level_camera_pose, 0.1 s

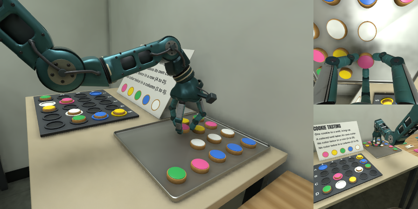R 98 257 537, 0 100 1, -99 0 -11, 40, tips 0 -28 152, 24 14 152, -25 14 151. Base. Camera 296, 2 33 94, 100 -5 0
R525564384500600501401500489040t500500500i500500500m500500500 B500500500

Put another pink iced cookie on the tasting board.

R525562384500600500401500489025t500506498i491495497m508495497
